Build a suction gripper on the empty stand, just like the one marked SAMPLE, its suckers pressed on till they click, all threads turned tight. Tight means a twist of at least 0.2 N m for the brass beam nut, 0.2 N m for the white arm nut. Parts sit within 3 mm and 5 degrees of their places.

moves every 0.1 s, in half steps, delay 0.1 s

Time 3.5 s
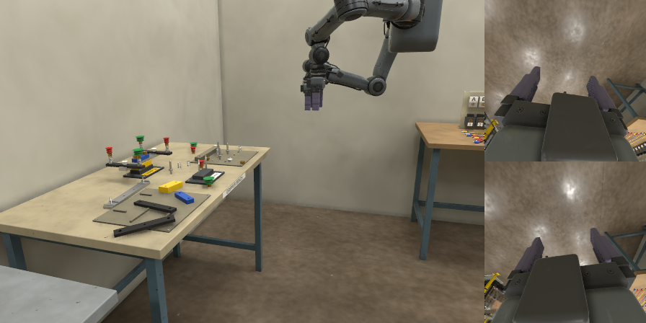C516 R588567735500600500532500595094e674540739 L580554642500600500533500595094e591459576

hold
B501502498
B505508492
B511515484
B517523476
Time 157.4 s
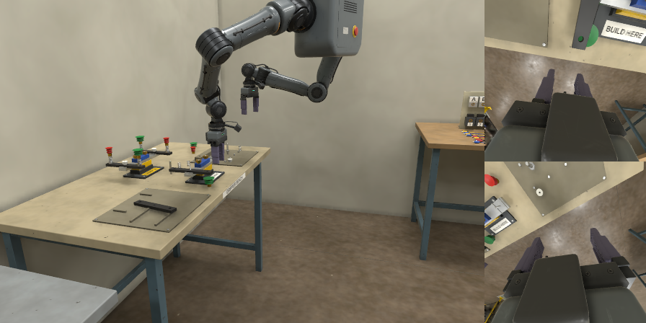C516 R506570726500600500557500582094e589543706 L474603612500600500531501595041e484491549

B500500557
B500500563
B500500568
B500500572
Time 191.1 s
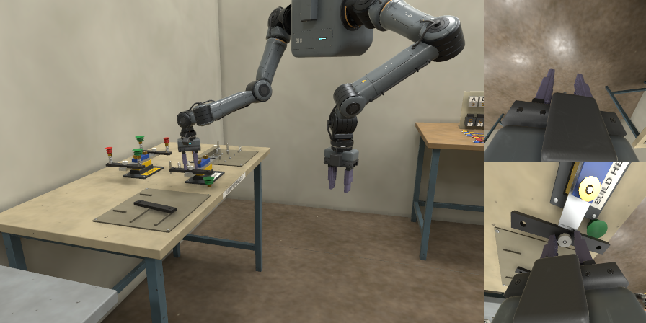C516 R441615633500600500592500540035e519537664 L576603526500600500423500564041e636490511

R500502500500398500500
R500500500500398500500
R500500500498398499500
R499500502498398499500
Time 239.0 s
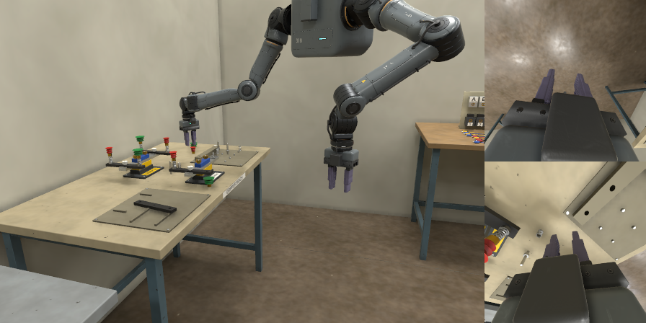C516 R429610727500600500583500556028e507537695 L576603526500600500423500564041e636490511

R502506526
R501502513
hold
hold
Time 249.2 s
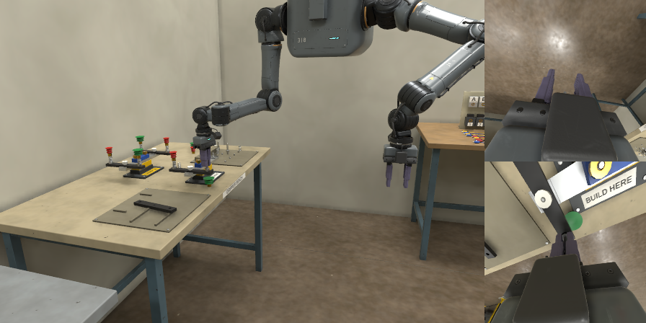C516 R458611627501600500556500583009e531547668 L624603531500600500404500529041e684491540

hold
R500500500
hold
R500500500500500500512
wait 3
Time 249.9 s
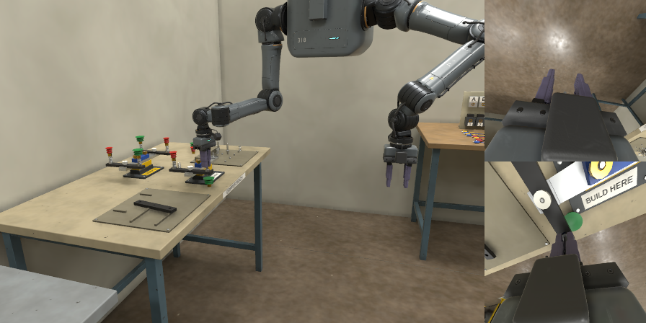C516 R458611627501600500556500583009e531547667 L624603531500600500404500529041e684491540

hold
hold
R500492500
R499470502
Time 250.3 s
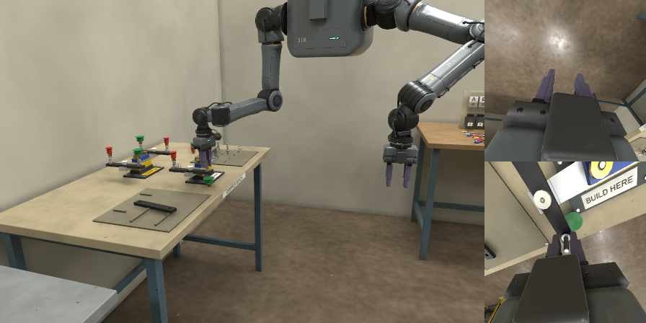C516 R458611627501600500556500583021e530547668 L624603531500600500404500529041e684491540

R497454505500498500514
R492450512500494500500
R491456518500486500500
R488474525500474500500
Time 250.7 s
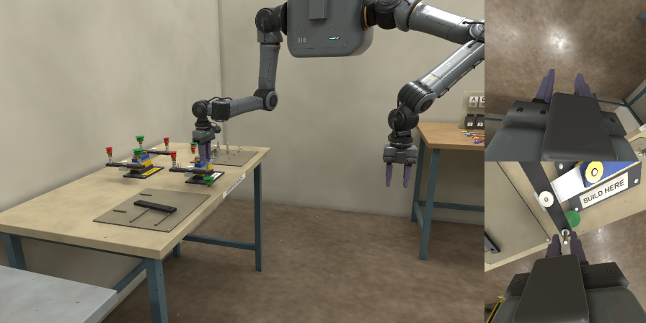C516 R457600629500600500551500586035e524546678 L624603531500600500404500529041e684491540

R483492532498466499500
R481502535499462497500
R477504538500462500500
R476504539500462500500
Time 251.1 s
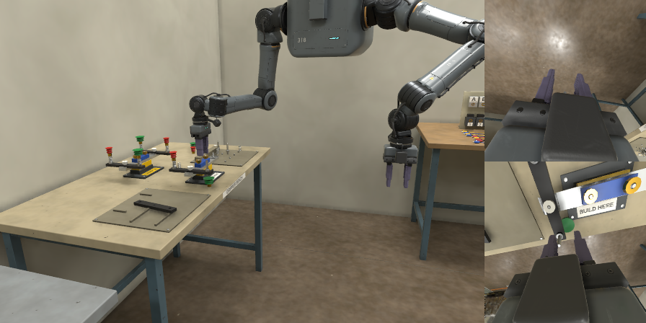C516 R454599636501600500529500596035e527546679 L624603531500600500404500529041e684491540

R479504539500462500500
R479506539500464500500
R479508539500464500500
R477510538500462500500
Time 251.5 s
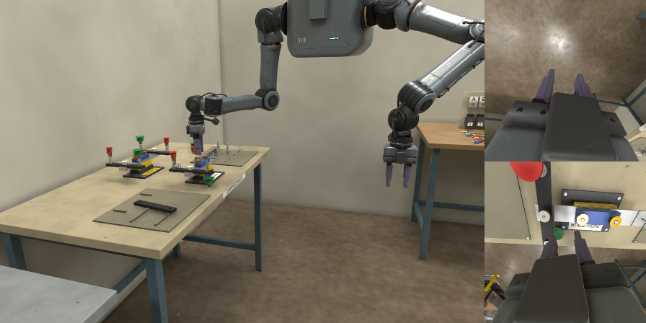C516 R449600645501600500501500600035e529547677 L624603531500600500404500529041e684491540

R478510536499462502500
R480512537499464502500
R480512537502464501500
R478514536502462501500
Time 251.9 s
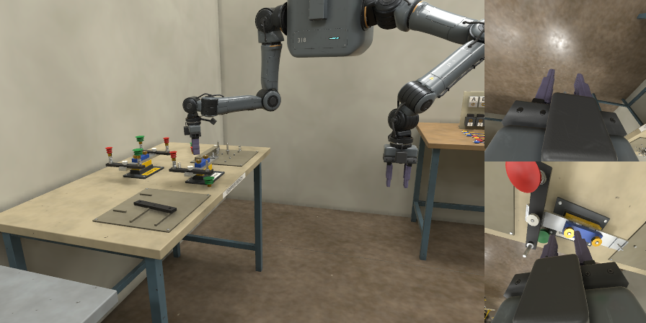C516 R444603653501600500472501596035e529547674 L624603531500600500404500529041e684491540

R478514536500462500500
R481516535500464500500
R480516537499464502500
R480516537499462502500
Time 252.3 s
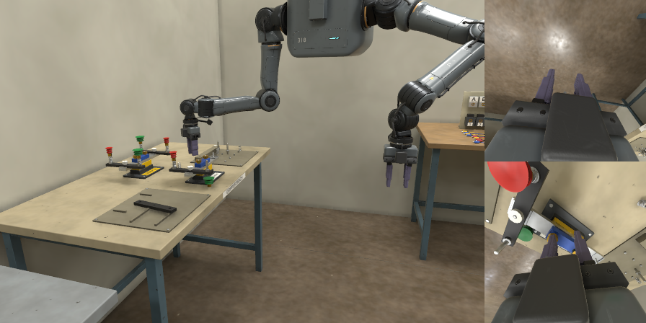C516 R440606661501600500446500584035e528547671 L624603531500600500404500529041e684491540

R478514536500462500500
R478514536500464500500
R478514536500464500500
R480516537500462500500
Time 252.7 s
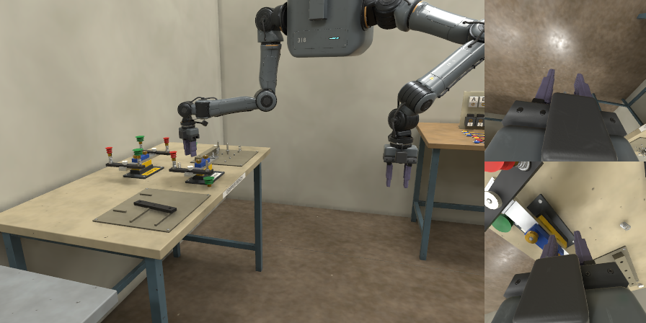C516 R435610669501600500424501565035e524546670 L624603531500600500404500529041e684490540

R480516537499464502500
R480516537499464502500
R478514536500462500500
R478514536500462500500
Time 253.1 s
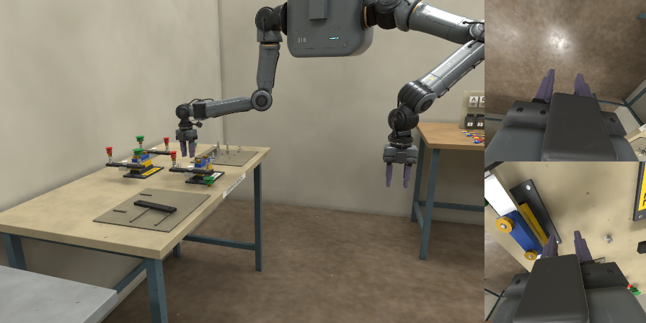C516 R431613677501600500409501541035e519546672 L624603531500600500404500529041e684490540

R480514537499464502500
R481516535499464502500
R480516537500462500500
R478514536500462500500
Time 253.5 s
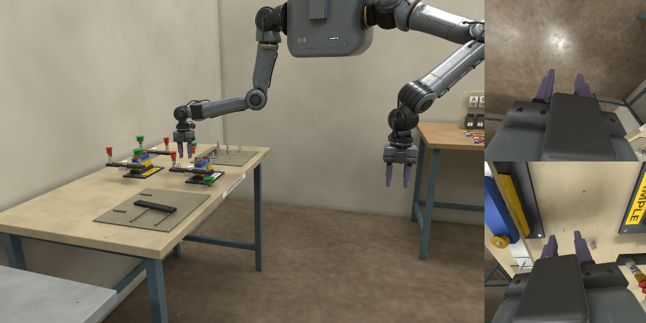C516 R427617685501600500401501513035e513545675 L624603531500600500404500529041e684490540

R478514536500464500500
R480516537500464500500e474492517
R480516537499462502500e473490518
R479514534499464502500
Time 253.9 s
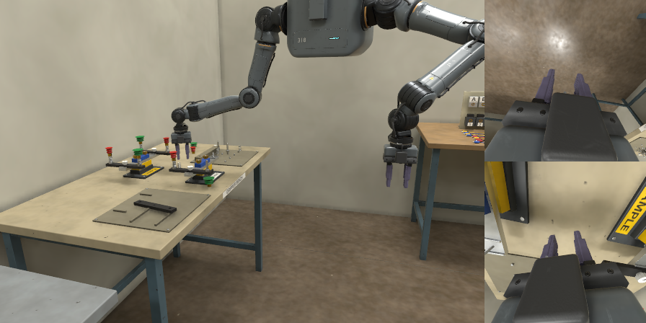C516 R422620694501600500401501485035e507543679 L624603531500600500404500529041e684491540

R480514537502464501500
R481514535500464500500
R483512532500468500500
R484510528499474502500
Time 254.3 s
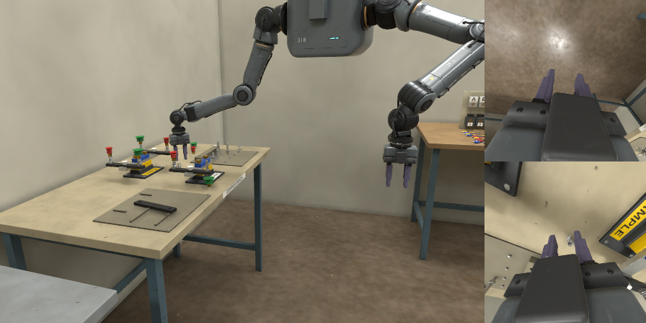C516 R418623701501600500409501458035e500539686 L624603531500600500404500529041e684490540

R488508521499480502500
R493506514500486500500
R494504508500490500500
hold
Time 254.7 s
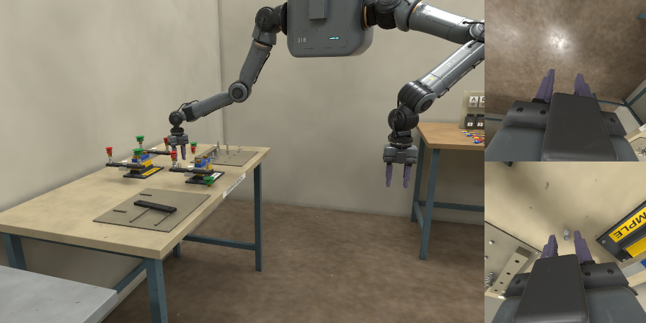C516 R416625706501600500416500446035e496537690 L624603531500600500404500529041e684490540

hold
hold
hold
hold
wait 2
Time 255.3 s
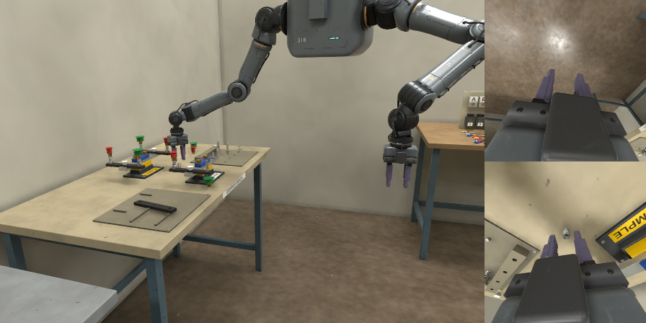C516 R415625706500600500417500445035e496537690 L624603531500600500404500529041e684490540

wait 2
R497520501
R494538501
R496536502
R499526502
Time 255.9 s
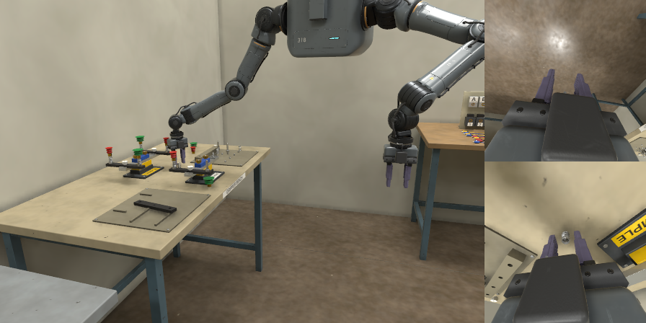C516 R414631706500600500417500445035e492534691 L624603531500600500404500529041e684490540

R502514501
R500504500502500501500
hold
R500500500500500500472
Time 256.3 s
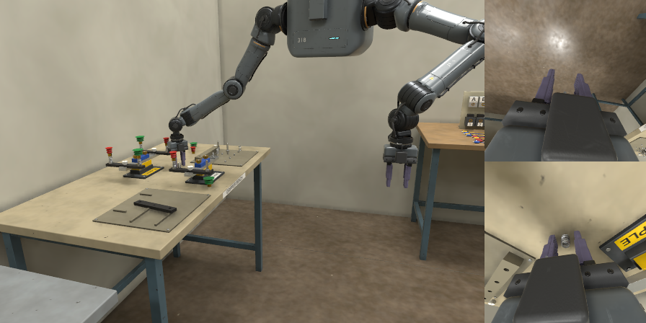C516 R415633706500600500417500445035e491533691 L624603531500600500404500529041e684490540

hold
hold
hold
hold
hold
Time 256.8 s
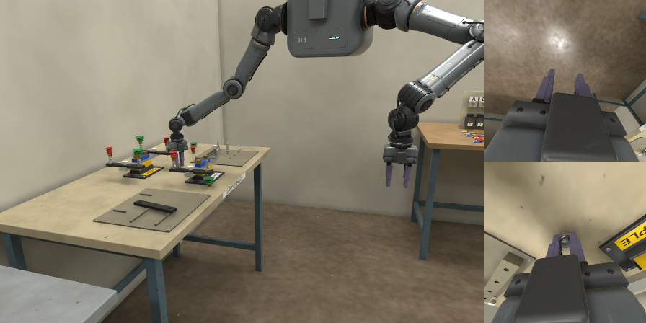C516 R414633706500600500417500445016e491533691 L624603531500600500404500529041e684490540

hold
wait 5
R500480500
R500458500
R500442500
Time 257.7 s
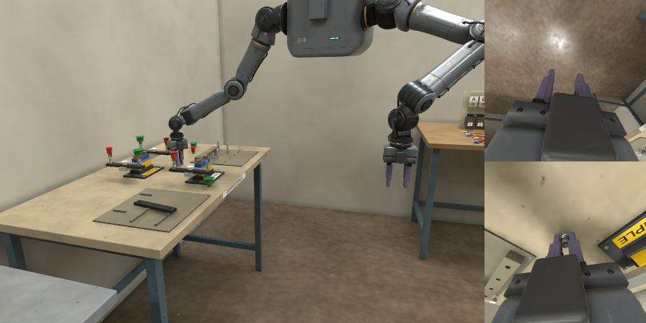C516 R414628706500600500417500445016e494535691 L624603531500600500404500529041e684491540

R499432497e530518484
R500428493
R503428485
R503428473
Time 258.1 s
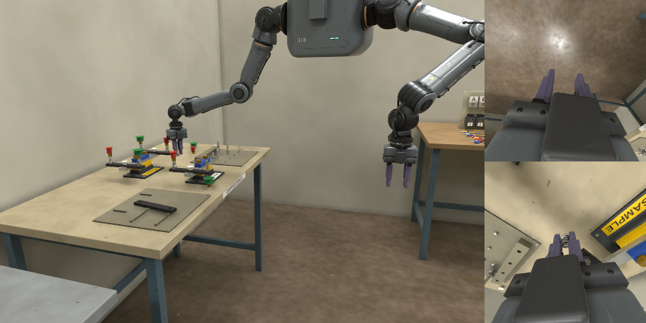C516 R415613704500600500417500445016e500539686 L624603531500600500404500529041e684490540

R503428456
R506432434
R508438419
R511450408
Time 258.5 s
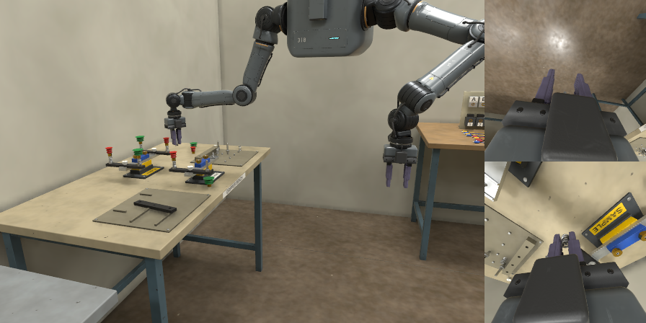C516 R416598691500600500417500445016e503542676 L624603531500600500404500529041e684491540

R510462403
R511476397
R511486394
R510492396
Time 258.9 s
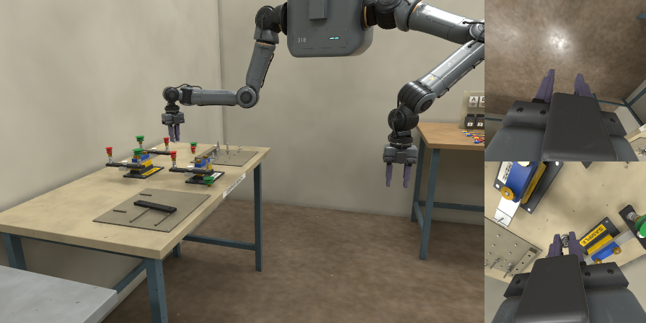C516 R418592669500600501417500445016e507543668 L624603531500600500404500529041e684491540

R511496397
R511498397
R511498394
R511498394
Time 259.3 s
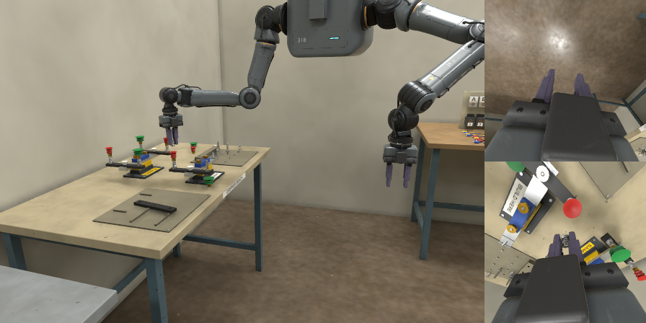C516 R420591646500600500417500445016e507543663 L624603531500600500404500529041e684490540

R511498397
R512498400
R510498403
R508502419
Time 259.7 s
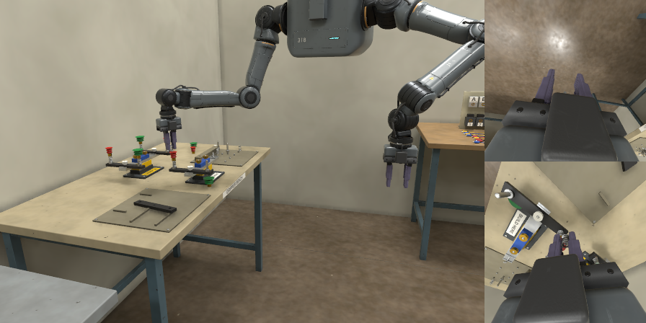C516 R422591624500600500417500445016e505541657 L624603531500600500404500529041e684490540

R505506438
R505516465500498500500
R502518487
R501512498
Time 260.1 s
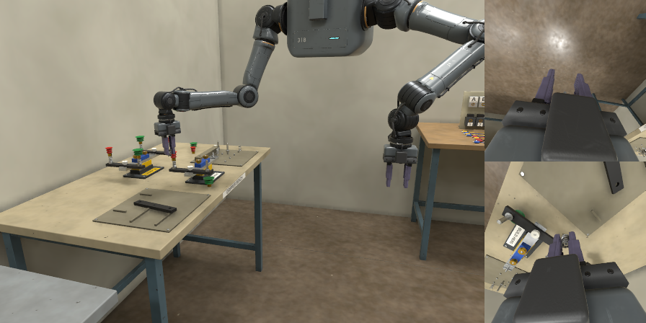C516 R423594615500600501417500444016e503540655 L624603531500600500404500529041e684490540

hold
hold
hold
B496501500
B485503500
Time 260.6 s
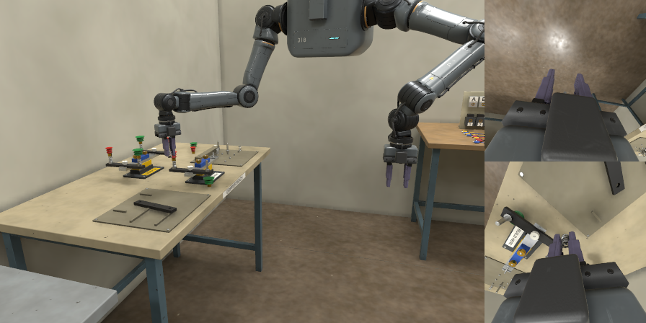C516 R423594615500600500417500444016e503540656 L624603531500600500404500529041e685490540

B470506500
R504504505 B457509500
B449511500
B446512500
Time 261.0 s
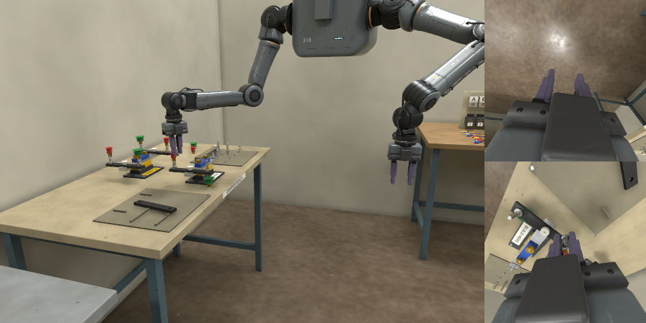C516 R434594625500600500417500444016e515540668 L634603541500600500404500529041e697491552

B449511500
R500500500 B456509500
B468506500
B484503500
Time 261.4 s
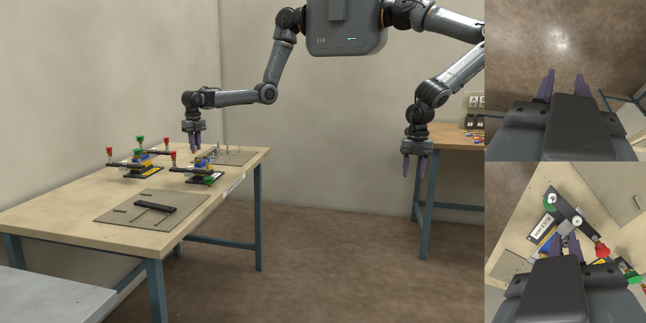C516 R450594641500600500417500444016e530540682 L650603557500600500404500529041e712490566

hold
hold
hold
hold
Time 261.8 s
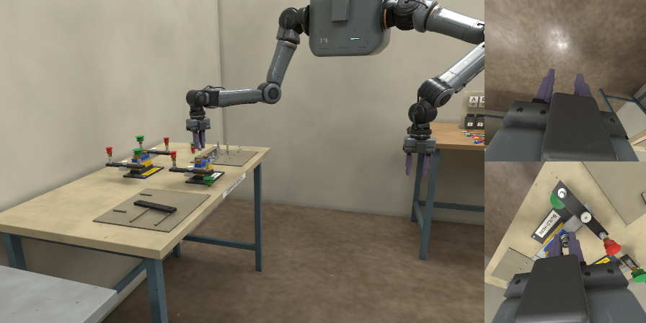C516 R451594642500600500417500444016e530540682 L651603558500600500404500529041e712490567

hold
hold
R509502487
R517506471
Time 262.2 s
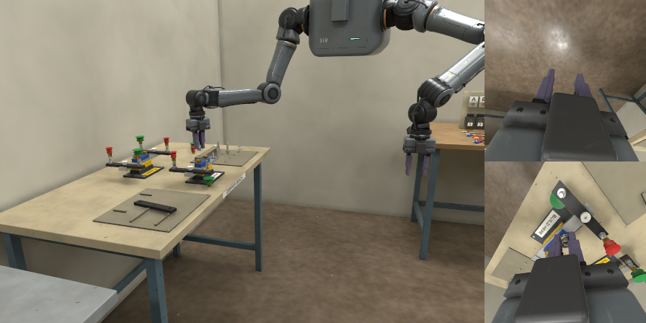C516 R451594641500600500417500444016e531540682 L651603558500600500404500529041e712490567

R527510456
R532512449
R531510451
R525508459
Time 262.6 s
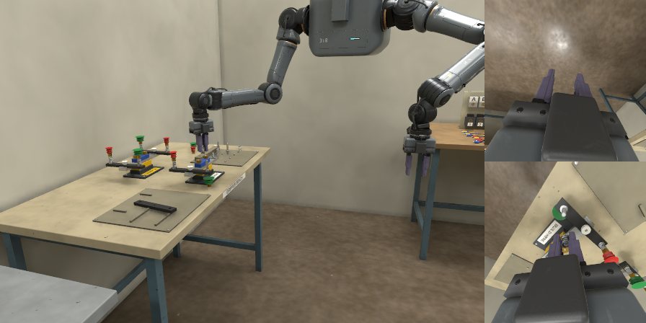C516 R457596632500600500417500444016e532540680 L651603558500600500404500529041e712490567

R517506471
R512504482
R506502492
hold
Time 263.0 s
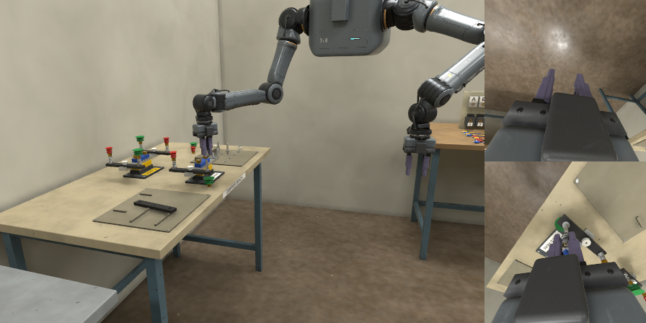C516 R460598626500600500417500444016e533540679 L651603558500600500404500529041e712490567

hold
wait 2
R500500500500502500500
hold
hold
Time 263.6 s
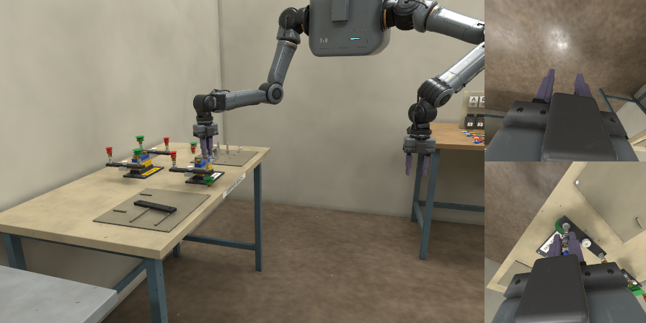C516 R460598626500600500417500445016e533540679 L651603558500600500404500529041e712490567

hold
R500502500
R497506501
R497510501499500502500
R497512501
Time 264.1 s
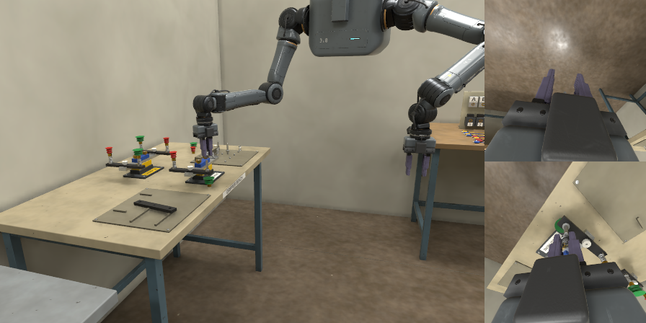C516 R460599626500600500417500445016e532540679 L651603558500600500404500529041e712490567

R499512502
R498510499
R498510499
R500510500
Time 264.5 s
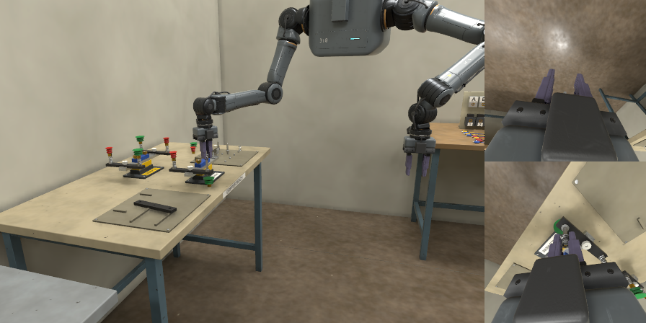C516 R460601626499600500417499445016e532540680 L651603558500600500404500529041e712490567

R500510500
R500510500
R500510500
R500510500
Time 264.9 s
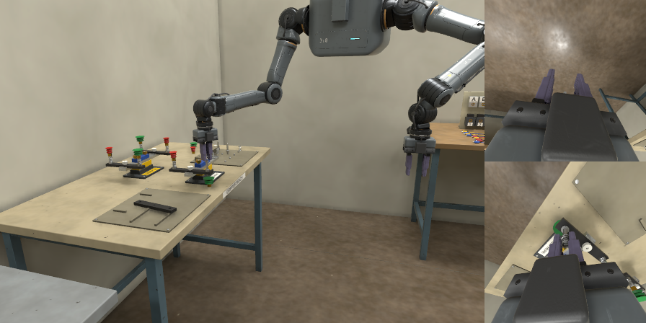C516 R460604626499600500417499445016e531540680 L651603558500600500404500529041e712490567

R500512500
R500510500
R500510500
R500510500
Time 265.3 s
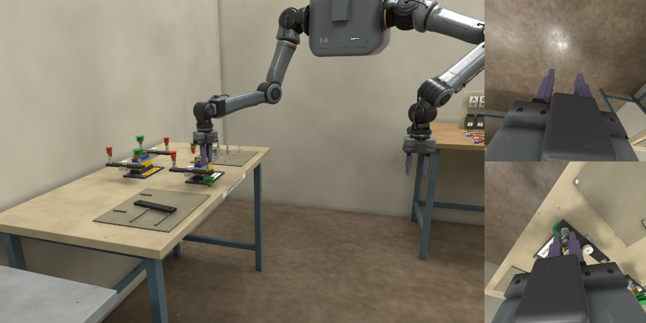C516 R460606626500600500417499445016e531540680 L651603558500600500404500529041e712490567

R500510500
R500510500
R500510500
R500510500
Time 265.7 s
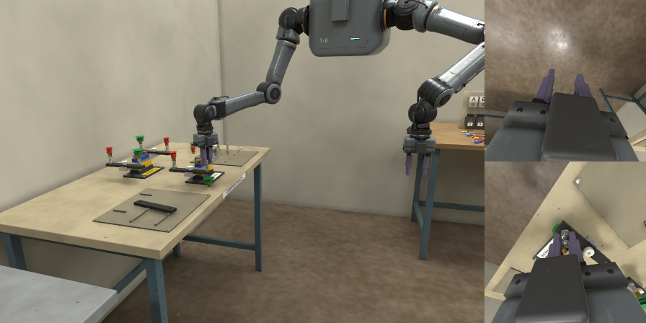C516 R460608626500600500417499445016e530540680 L651603558500600500404500529041e712490567

R500510500
R500510500
R500510500
R500508500
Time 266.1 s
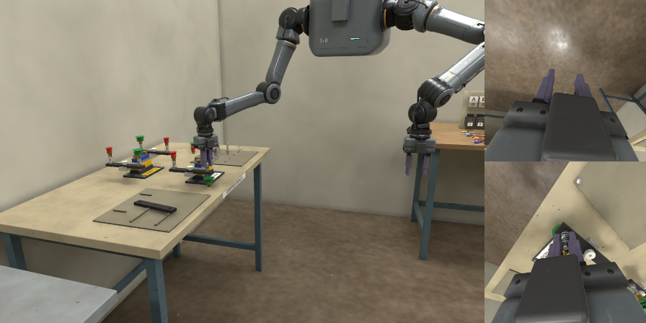C516 R460611626499600500417499445016e530539680 L651603558500600500404500529041e712490567

hold
hold
R500500500500500500512
hold
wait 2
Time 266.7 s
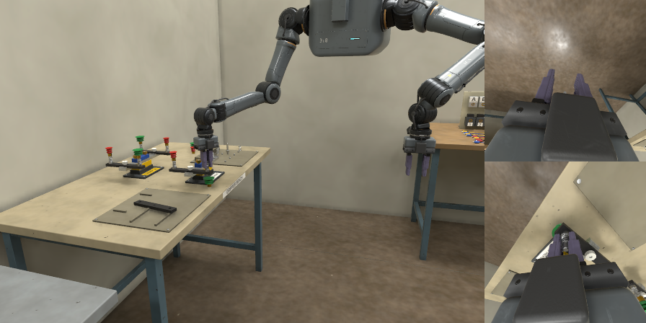C516 R460611626500600500417499445023e530539680 L651603558500600500404500529041e712490567

R500498500
R500480500
R500462500
R498470499
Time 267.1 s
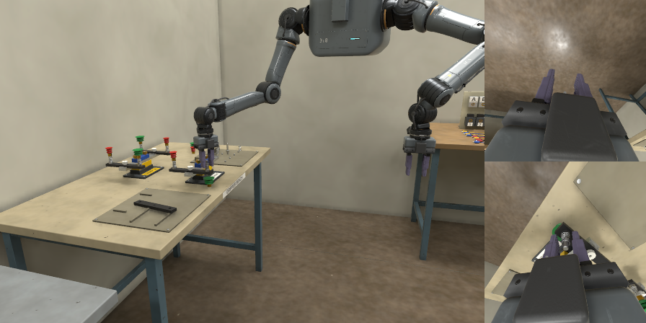C516 R460608626499600500417499445028e531540680 L651603558500600500404500529041e712490567

R500488500e492496502
Re483494503
Re481494504
Re479492503
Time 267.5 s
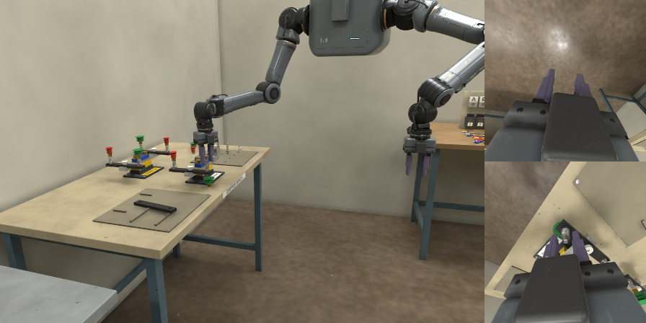C516 R460605626499600500417499445028e528539681 L651603558500600500404500529041e712491567

R498500499e477490502
R500494500500500500540e481492499
R505470503
R510452507500506500500
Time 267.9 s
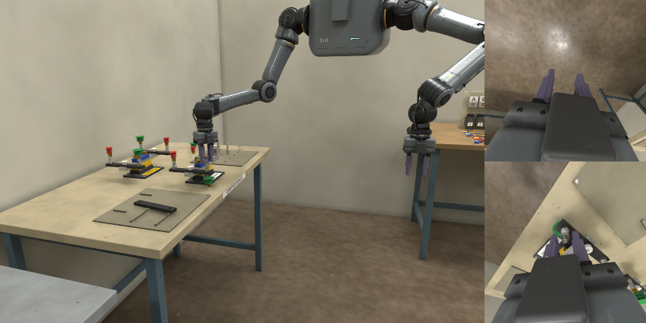C516 R460604626499600500417499445028e526538681 L651603558500600500404500529041e712491567

R514466507501520498500
R517490511503532499500
R519502515503538499500
R523506516502538501500
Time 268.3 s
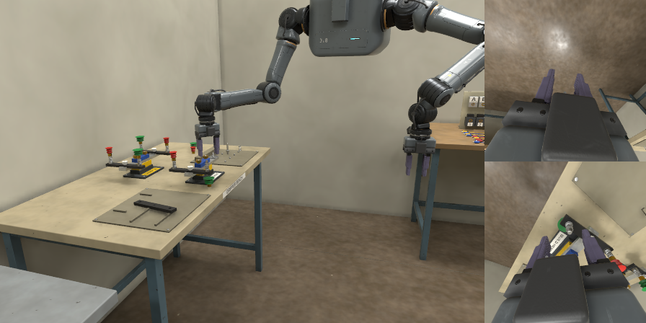C516 R463598628499600501408500460068e532540680 L651603558500600500404500529041e712491567

R525506517502538501500
R525508517503536499500
R523508516503536499500
R523506516503538499500
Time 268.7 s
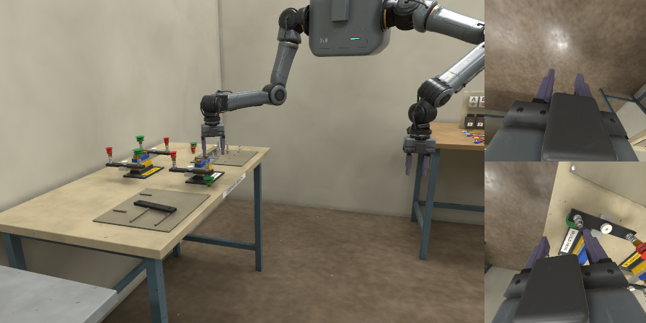C516 R468599631500600503401500488068e539543683 L651603558500600500404500529041e712490567

R525508517503538499500
R525508517503536499500
R523506516503536499500
R523508516503538499500
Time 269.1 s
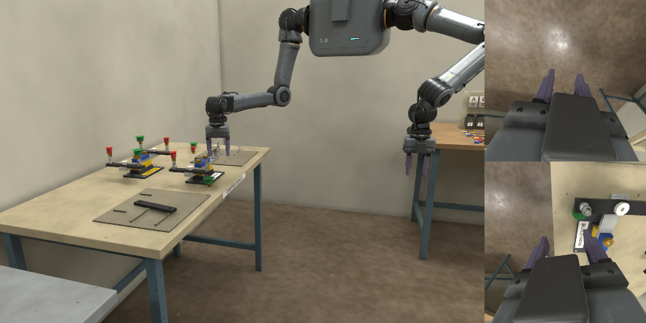C516 R474601635501600504401500517068e544545686 L651603558500600500404500529041e712491567

R525508517503538499500
R525508517503538499500
R525508517503538499500
R523506516503536499500
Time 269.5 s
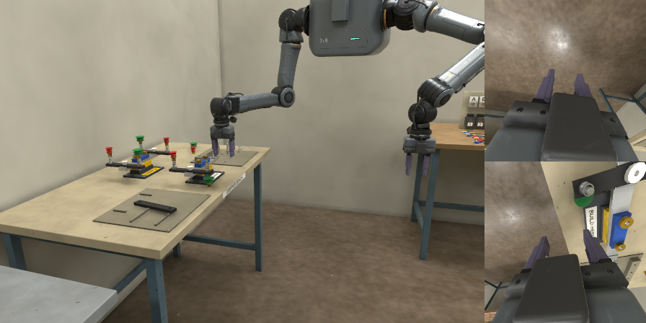C516 R479603639503600506411500545068e550546689 L651603558500600500404500529041e712491567

R526506515501536498500
R524506514501538498500
R525508517502538497500
R523508516501536498500
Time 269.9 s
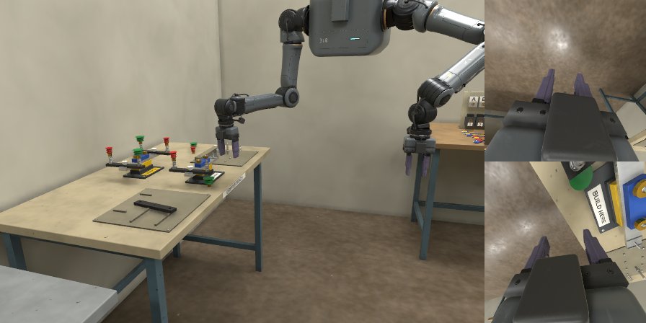C516 R485604642506600506430500571068e555546692 L651603558500600500404500529041e712491567

R526508515501536498500
R526508515502538497500
R523508516502538497500
R523506516503536499500
